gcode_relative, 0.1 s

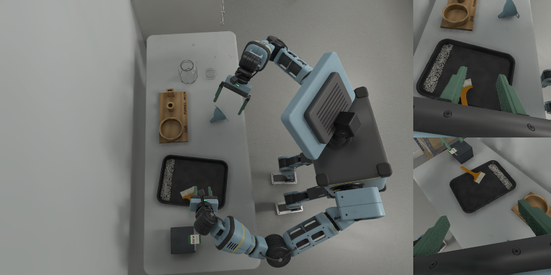R 486 -227 375, 46 57 -68, 84 -54 11, 110. L 627 107 252, 1 -73 -69, -99 10 -12, 48. Base. Camera 617 352 1562, -2 -35 -94, -100 9 -1

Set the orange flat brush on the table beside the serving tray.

T2 G91 G1 X5.8 Y11.4 Z-11.9 A2.4 B0.6 C2.9 S48.2
